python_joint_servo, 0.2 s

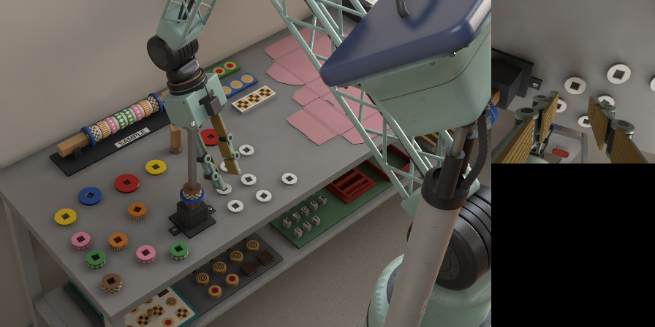R joints -2 52 105 -7 49 -7, 651 -7 62, -43 -11 -90, 26 -97 0, 50. Torso joints 151. Base. Camera -367 886 1463, 51 -48 -71, -65 -76 4
arm.servo_j([-0.039, 0.910, 1.832, -0.123, 0.850, -0.118])
arm.gripper.move(0.050)
torso.move(0.151)
base.move(0.000, 0.000, 0.000)

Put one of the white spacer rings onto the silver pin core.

arm.servo_j([-0.041, 0.913, 1.831, -0.127, 0.848, -0.114])
